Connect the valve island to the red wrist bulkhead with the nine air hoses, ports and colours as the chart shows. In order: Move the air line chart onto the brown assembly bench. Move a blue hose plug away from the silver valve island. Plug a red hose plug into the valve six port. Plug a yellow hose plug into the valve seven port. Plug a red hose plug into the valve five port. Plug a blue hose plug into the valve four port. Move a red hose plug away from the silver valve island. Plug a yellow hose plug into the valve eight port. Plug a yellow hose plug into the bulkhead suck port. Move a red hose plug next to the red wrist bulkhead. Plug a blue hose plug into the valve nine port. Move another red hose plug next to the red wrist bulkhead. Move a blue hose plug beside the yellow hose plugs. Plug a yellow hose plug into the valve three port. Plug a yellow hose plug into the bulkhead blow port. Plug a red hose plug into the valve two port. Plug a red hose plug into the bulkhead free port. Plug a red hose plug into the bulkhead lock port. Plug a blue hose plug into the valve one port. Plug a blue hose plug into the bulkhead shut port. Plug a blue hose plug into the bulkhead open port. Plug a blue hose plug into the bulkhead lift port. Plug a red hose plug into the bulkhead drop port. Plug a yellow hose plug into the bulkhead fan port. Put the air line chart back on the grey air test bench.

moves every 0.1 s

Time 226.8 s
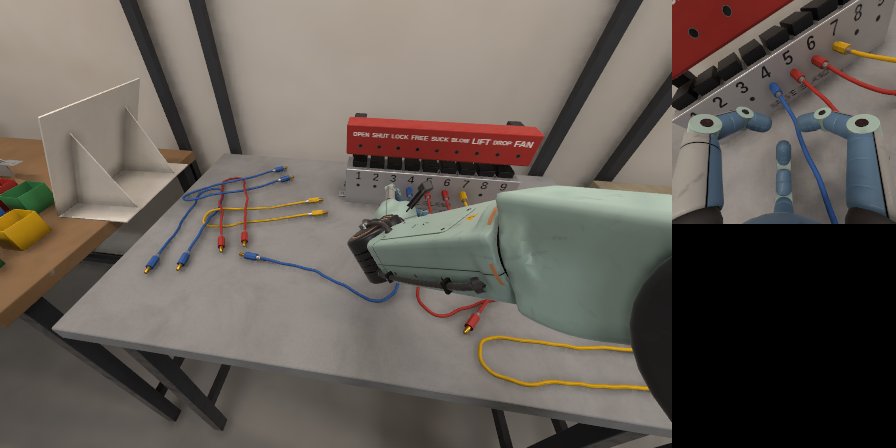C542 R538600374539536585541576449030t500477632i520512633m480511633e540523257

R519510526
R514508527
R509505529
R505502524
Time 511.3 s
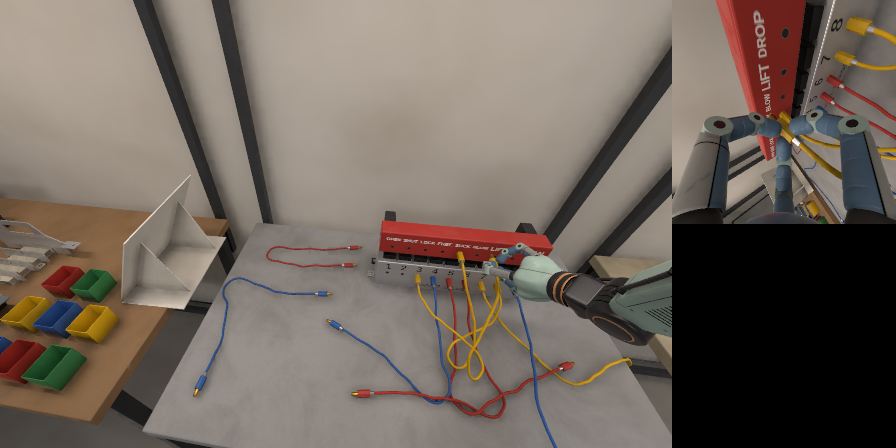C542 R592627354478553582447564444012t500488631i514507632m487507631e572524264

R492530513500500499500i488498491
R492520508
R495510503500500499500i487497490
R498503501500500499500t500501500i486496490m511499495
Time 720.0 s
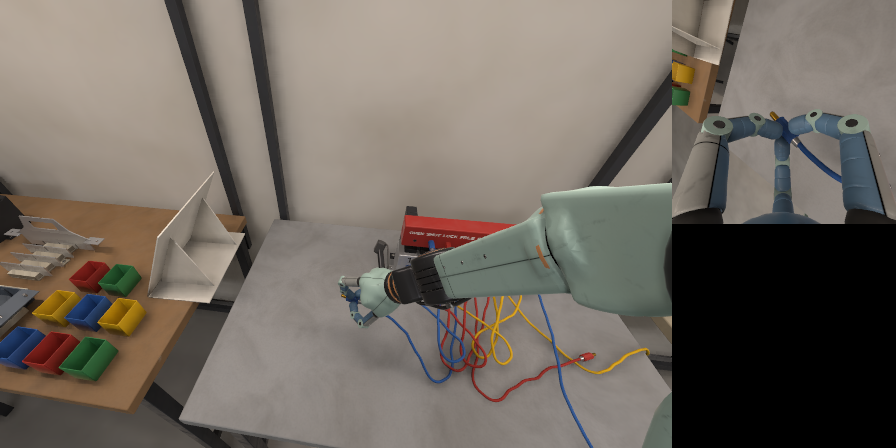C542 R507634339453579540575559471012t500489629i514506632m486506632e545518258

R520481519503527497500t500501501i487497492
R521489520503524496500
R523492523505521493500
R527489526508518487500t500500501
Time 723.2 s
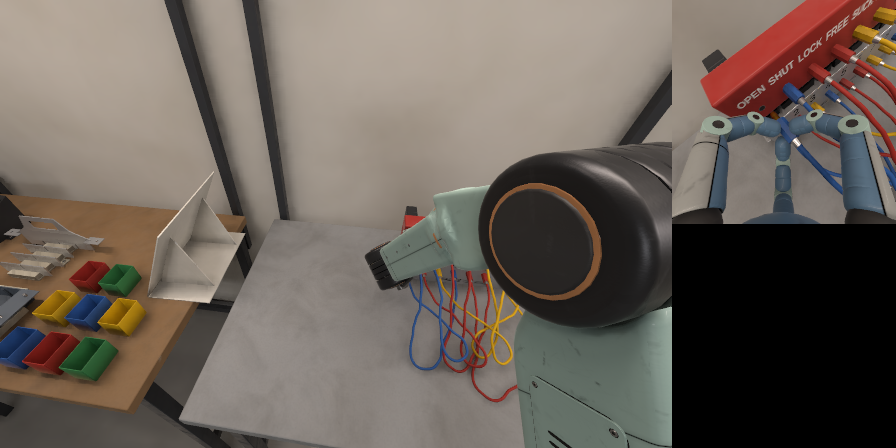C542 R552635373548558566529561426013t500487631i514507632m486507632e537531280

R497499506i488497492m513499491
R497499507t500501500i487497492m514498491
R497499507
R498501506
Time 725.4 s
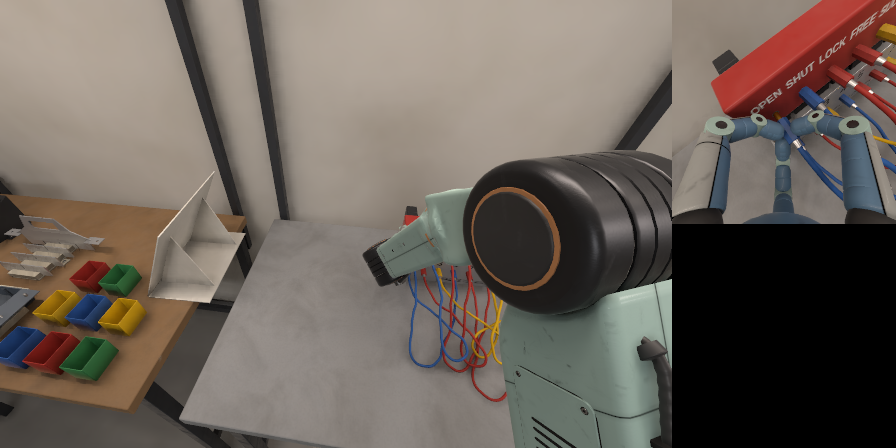C542 R551637379546554571532564430011t500491628i514509632m486507632e536534284

R501499501513492499500t500502500m522495483
R501498501514491498500t500501501m522496483
R501498501513491498500i481491484m521496484
R500498501512492499500t500500501m521497484
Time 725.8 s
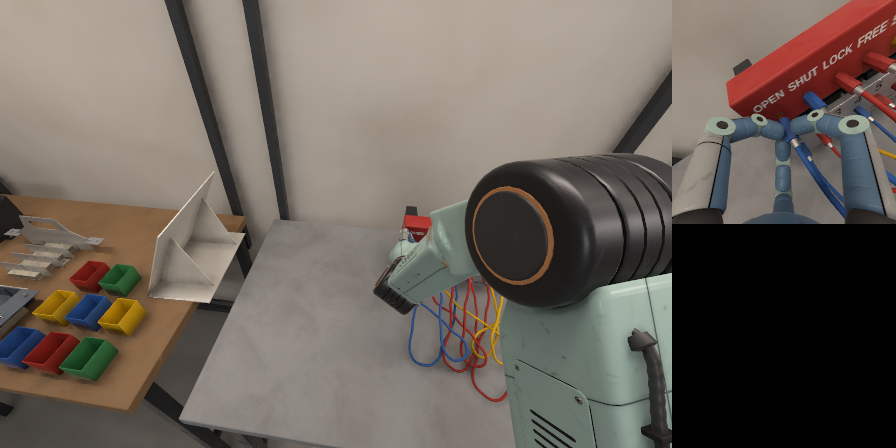C542 R551636379538538584541575448011t500491629i514507632m486507631e537536286

R500498503508495500500i481492485m520497485
R500499505i482493486m519498486
R500499507t500499501i482494487m519498487
R500500507
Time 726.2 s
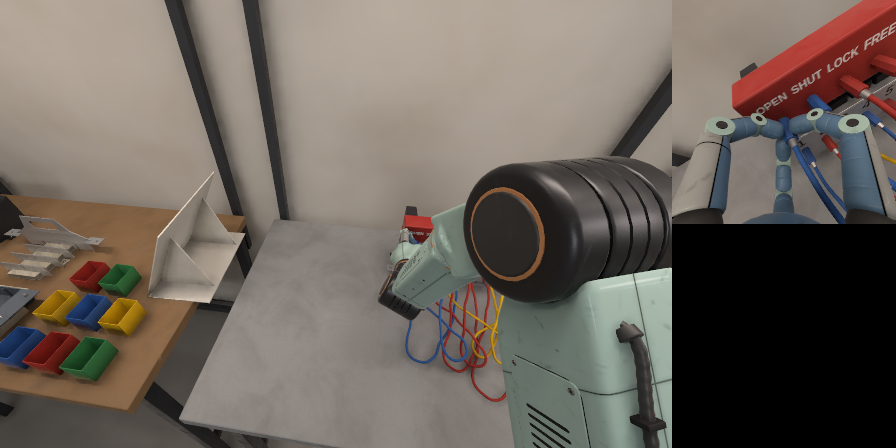C542 R551636380535534587543577452011t500490630i515506631m487507631e538537287

R500500505
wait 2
R500499503i490497494m509498495
R500499502i499500500m501500500
Rt500498500i502501500m498501500
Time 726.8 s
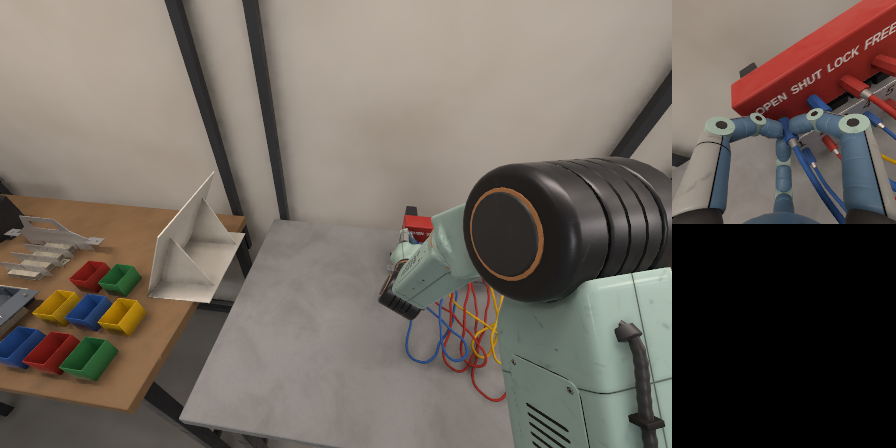C542 R551636380535534587543577453012t500490631i515506631m487507631e538537288

Rt500495500i504502500m496502500
R501500502t500489500i507505500m493504500
Rt500490501i506505501m493504501
Ri501503501m497502502
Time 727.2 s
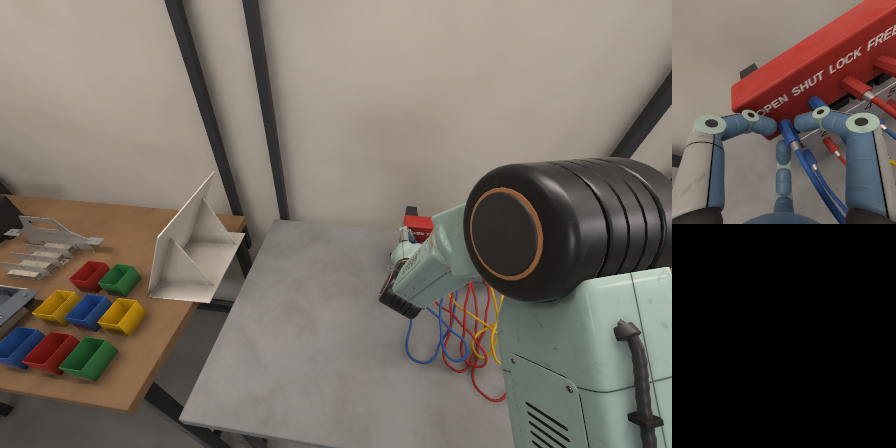C542 R551636381535534587543577453027t500480631i521510632m481510631e538537288

hold
Rt500498501
Rt500499501
Rm500501500
hold
R500500499t500505500i496498500m505498500
R500503489m504497500
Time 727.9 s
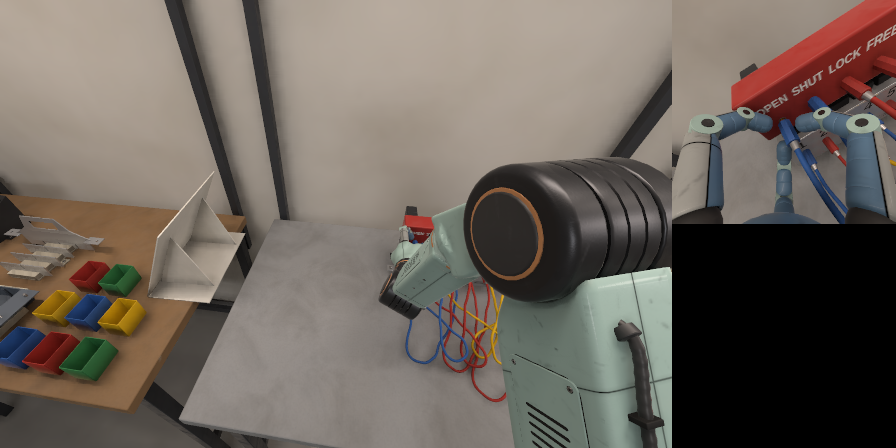C542 R551636380535534587543577453028t500478633i519511632m481511633e538537288

R500506480i496498500m504497500
R500504485t500504500i496498500m505497500
R500502495i496499500
R500501500500500500500t500503500i496499500m505497500
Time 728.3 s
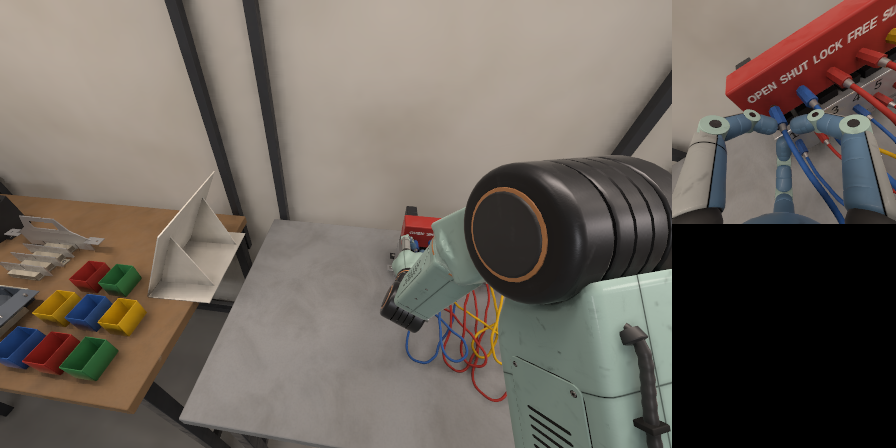C542 R551637375535534587543577453017t500483633i515508632m486508633e538537287

R500500501t500499500i496498500m505497500
R499498502i496498500m505497500
R499497504i496498500m505497499
R500498508t500501500i499500500m501500499
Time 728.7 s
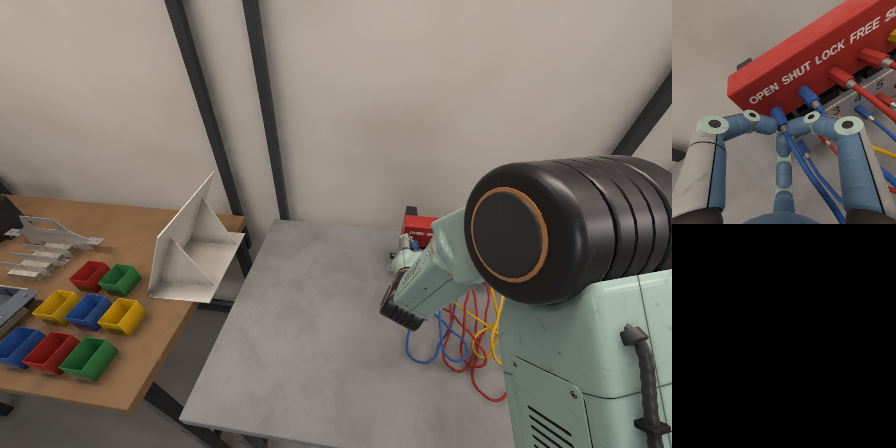C542 R551637375535534587543577453010t500483633i511506632m491505633e538536287

R502499511t500506497i494496496m507496495
R503501513t500504498i496497497m505497496
R503502513
R501502512
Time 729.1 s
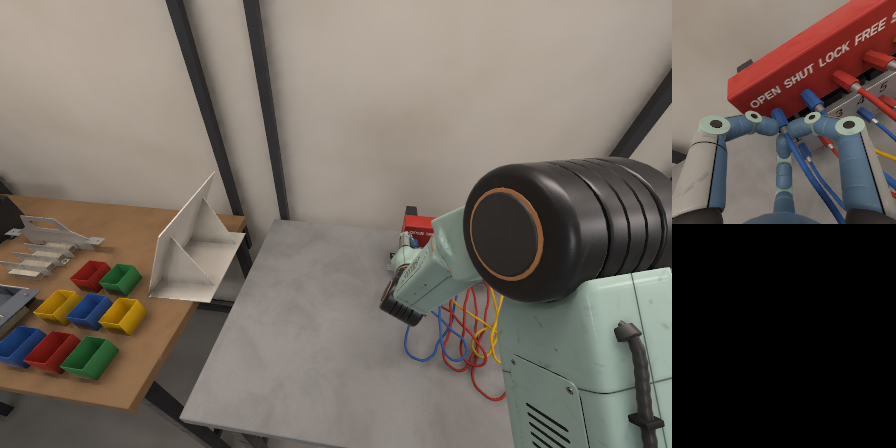C542 R552637378535534587543577453010t500485631i511507631m491506631e538537288

R499501508
R498499509
R497497509
R498496508
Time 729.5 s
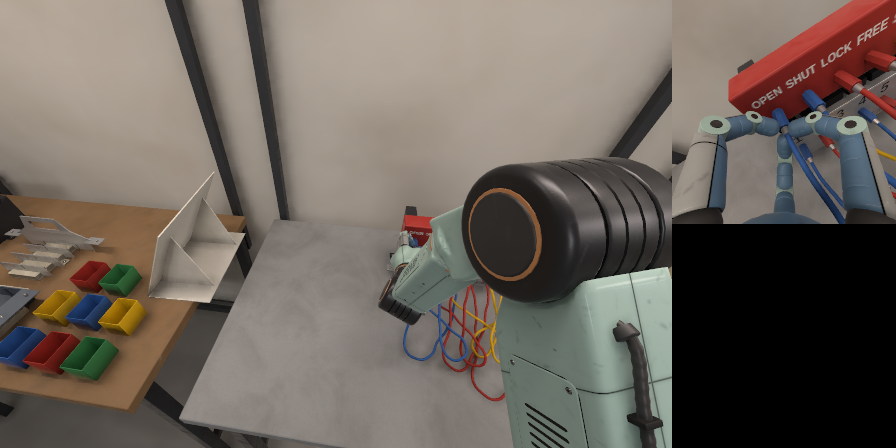C542 R551637378535534587543577453010t500486631i512507630m491506631e538537288

R500496508
R502497508
R503498508m505495498
R504500508
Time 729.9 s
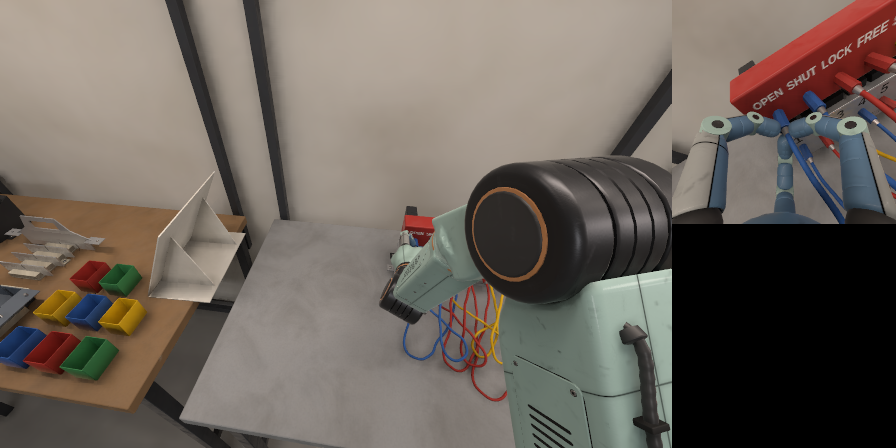C542 R551636378535534587543577453010t500487631i511508631m491507631e538537288

R504501508
R502501508
R500500507
R499500504
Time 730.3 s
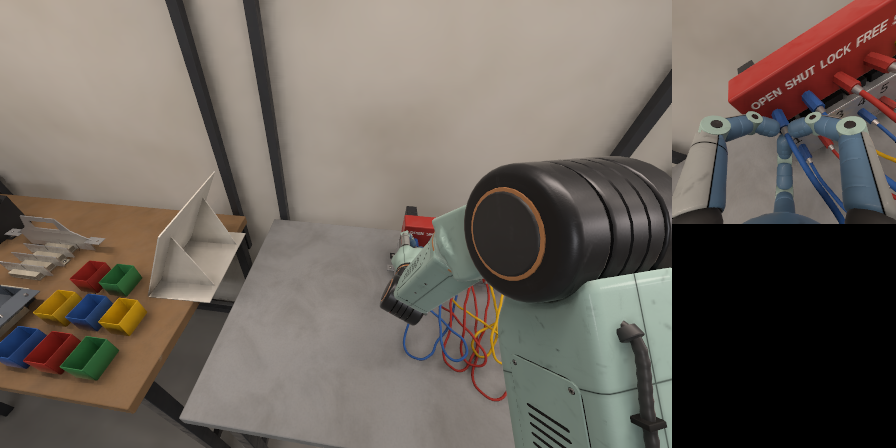C542 R551636378535534587543577453010t500486631i511507631m491506631e538537288

R499500501
R499500499
R500500497
Rt500502499i494497497
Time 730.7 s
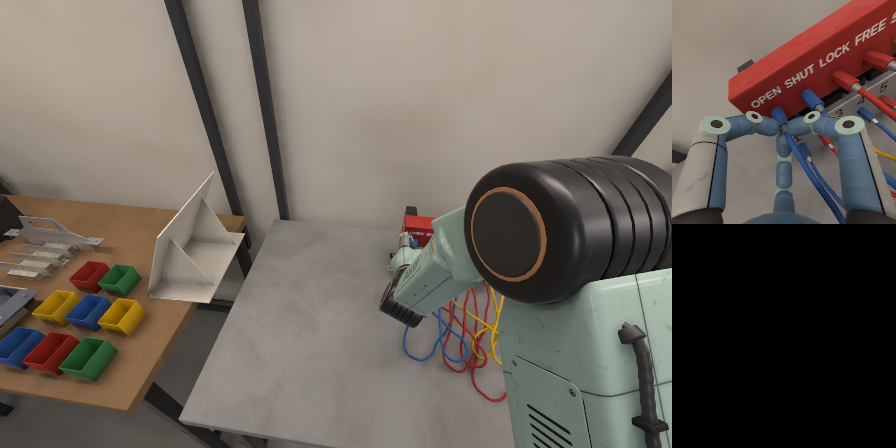C542 R551637377535534587543577453008t500486631i511506632m492505632e538537287

Rt500503498m506497496
Rt500504498i493497496m507496495
Ri492496495
Rt500505497m508495494
Rt500506497i491495494m509495493
hold
Rt500503498i495498496m504498496
Rt500496500i503503499m495503499
Rt500492501i509506500m489507500
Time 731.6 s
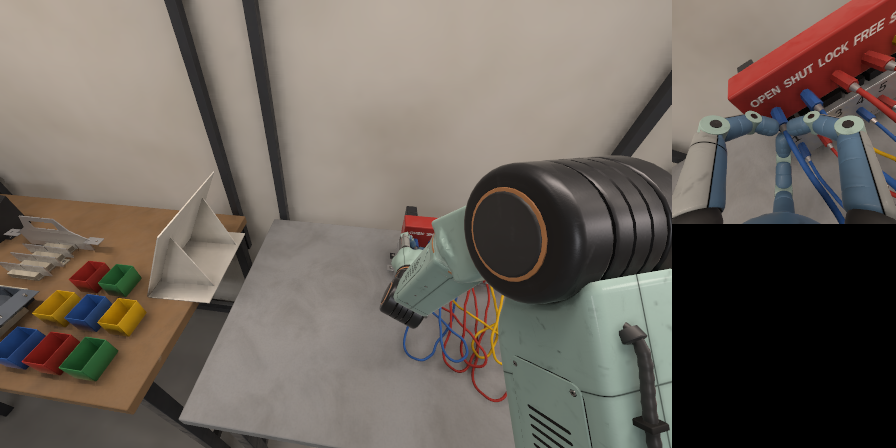C542 R551637377535534587543577453011t500484632i512506632m490505631e538537287

Rt500491502i509506501m488508501
Rt500495501i507505501m491506501
Rt500498500
R500500500m499500500
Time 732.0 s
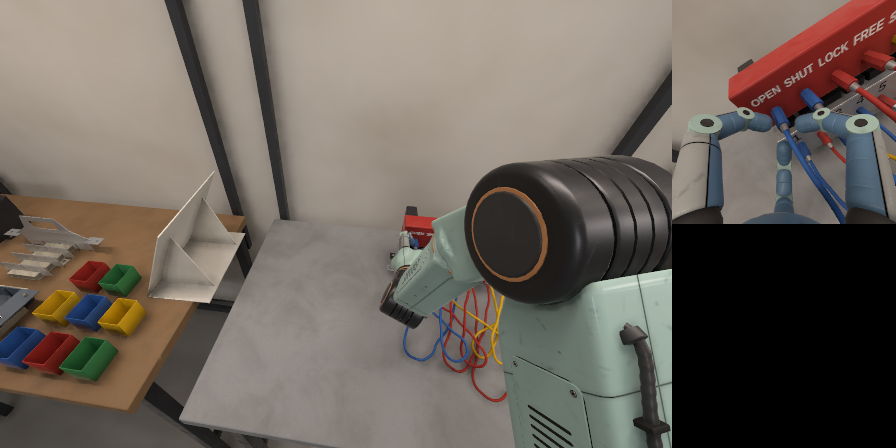C542 R551637376535534587543577453030t500477633i519511632m480512633e538537287

Ri502501501
hold
Ri502501501
hold
R500500499
R499500493
R498500486
R496499478i500501500
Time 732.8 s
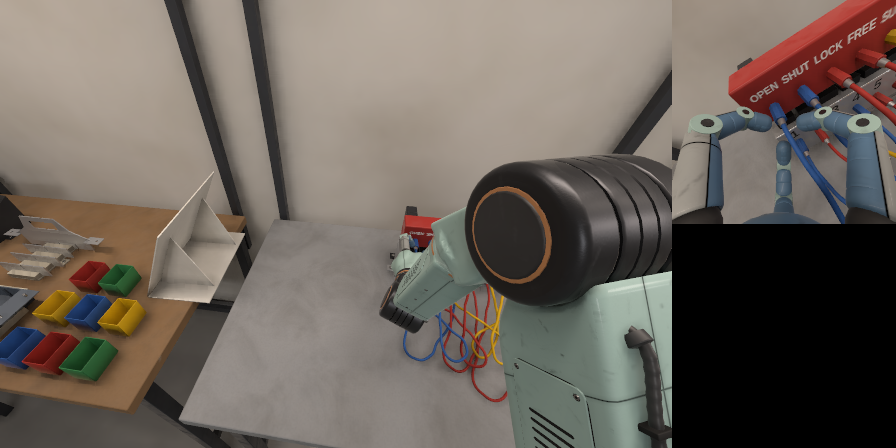C542 R551637373535534587543577453031t500477633i521512633m480511633e538536286

R493497472i499500500
R488491470
R484486470
R482482475
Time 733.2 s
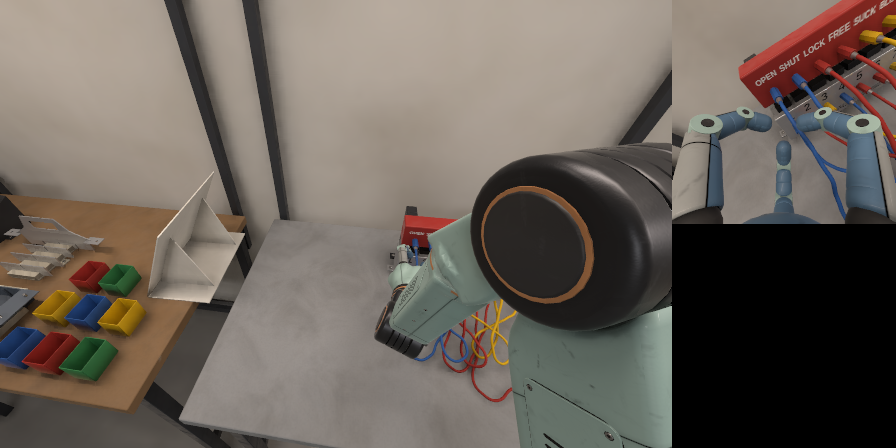C542 R546633360535534588543577453030t500477633i520512633m480511633e535530279

R483481482
R490488491
hold
R500500501
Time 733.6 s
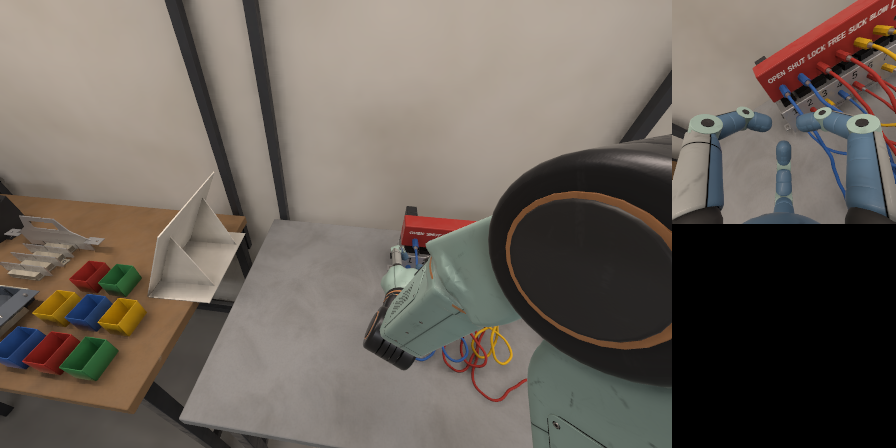C542 R541628355535534587543577453030t500477633i520512633m480511633e534526272

hold
hold
B499500500
B492498500
B480493500
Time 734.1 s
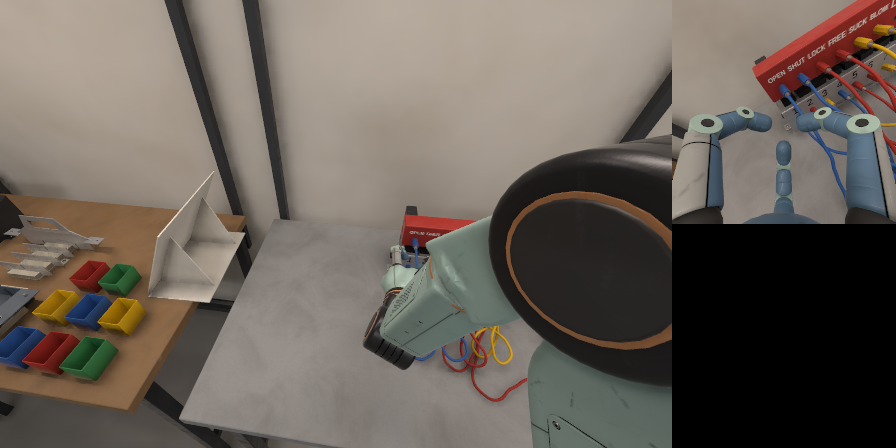C542 R541628355535534587543577453030t500477633i520512633m480511633e534526271

B466489500
B454485500
B446483500
B445482499
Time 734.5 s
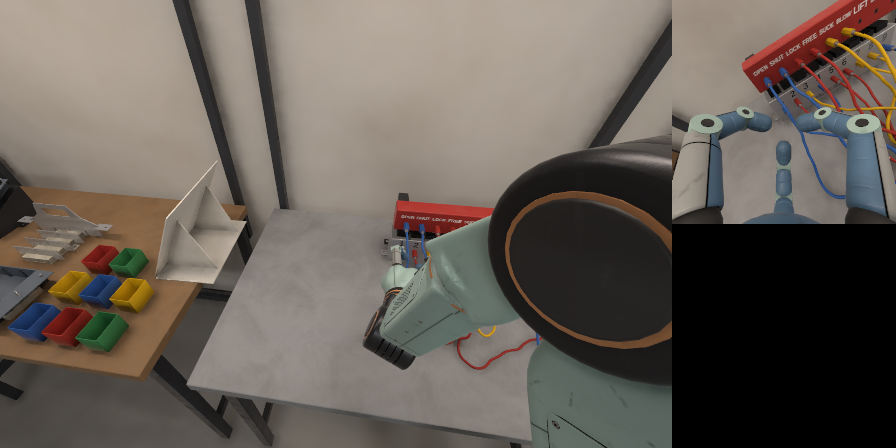C542 R541628355535534587543577453030t500477633i520512633m480511633e534526269

B448483499
B456486500
B466490500
B480494500
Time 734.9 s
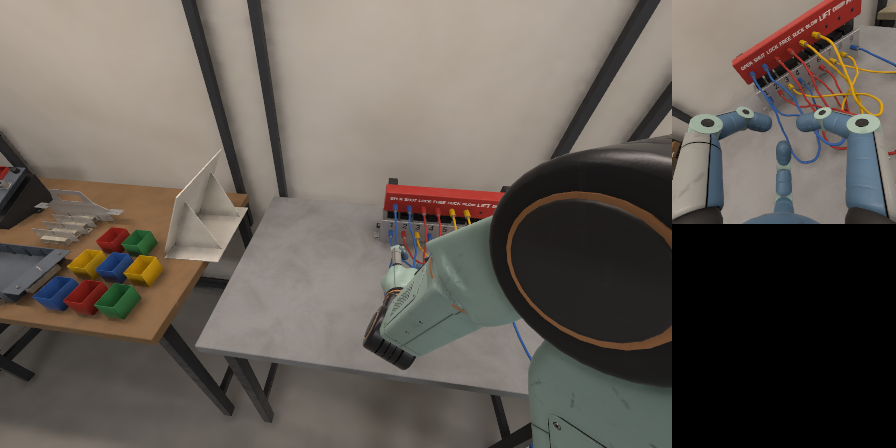C542 R541627356535533588543577453030t500477633i520512633m480511633e533526273

hold
hold
hold
hold
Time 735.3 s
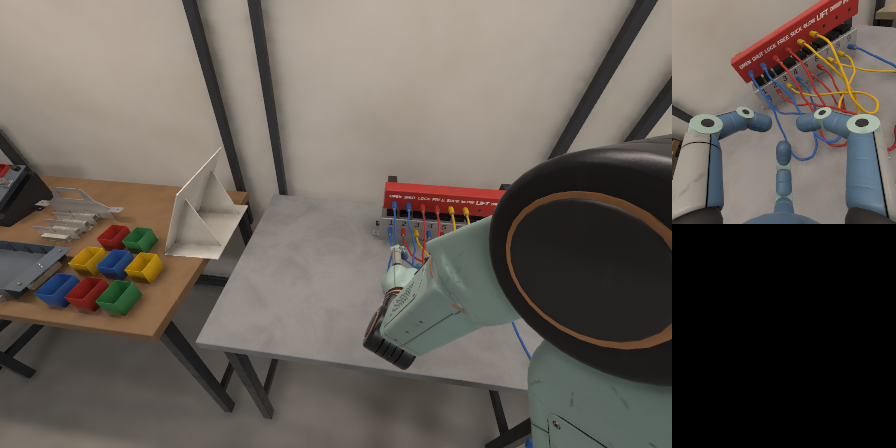C542 R541628355535534587543577453030t500477633i520512633m480511633e534526271

hold
hold
hold
R507497506499496495500t500498500i502501500m498501500
